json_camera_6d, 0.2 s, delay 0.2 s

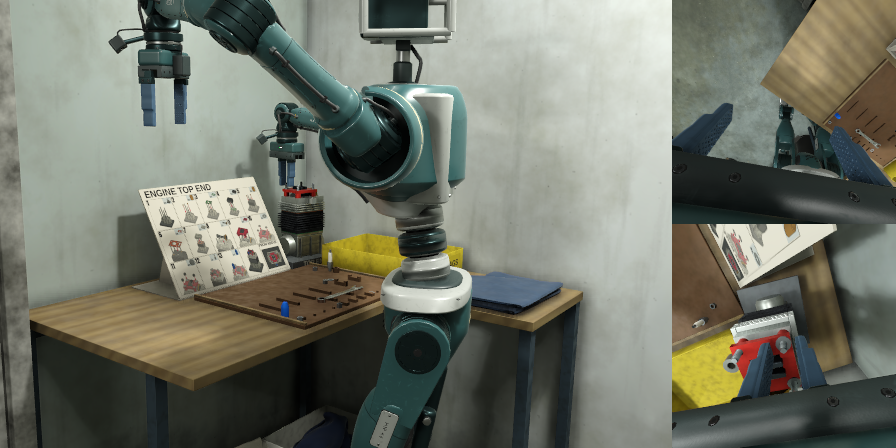R -150 -127 2174, -2 98 18, -69 -14 71, 26. L -313 -193 1312, -1 98 18, 24 -17 96, 110. Base. Camera 1330, 2 -98 -18
{"right": {"position": [-0.150, -0.127, 2.174], "rotation": [-0.723, 0.108, -0.683, -0.691, -0.141, 0.709], "gripper": 0.026}, "left": {"position": [-0.313, -0.193, 1.312], "rotation": [-0.971, -0.056, 0.231, 0.237, -0.169, 0.957], "gripper": 0.110}, "base": [0.000, 0.000, 0.000]}

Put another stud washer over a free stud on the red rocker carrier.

{"right": {"position": [-0.150, -0.147, 2.171], "rotation": [-0.722, 0.108, -0.683, -0.691, -0.140, 0.709], "gripper": 0.026}, "left": {"position": [-0.313, -0.193, 1.312], "rotation": [-0.971, -0.056, 0.231, 0.238, -0.169, 0.957], "gripper": 0.110}, "base": [0.000, 0.000, 0.000]}
